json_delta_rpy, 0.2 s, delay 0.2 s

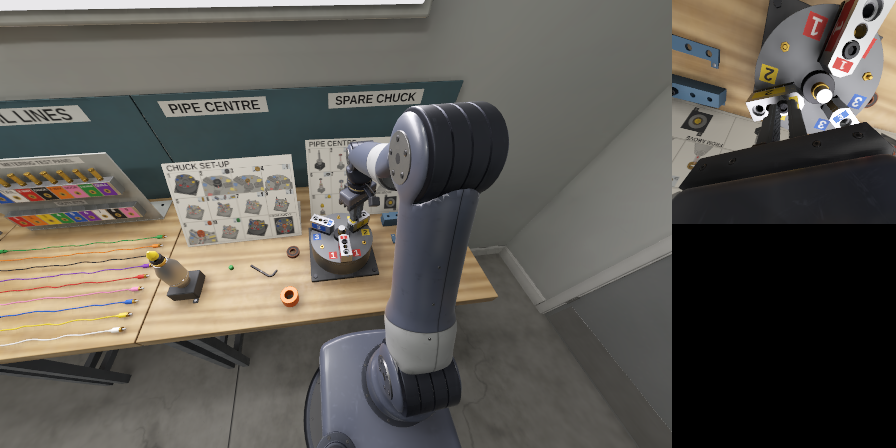R 503 39 153, -1 1 -100, -59 81 1, 14. Base. Head -5 50. Camera 18 147 699, 64 -6 -77, -9 -100 0

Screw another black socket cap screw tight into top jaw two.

{"arm": {"position": {"x": -0.4, "y": 0.3, "z": -0.1}, "rotation": {"roll": 0.3, "pitch": 0.0, "yaw": -0.3}, "grip": 0.00}}
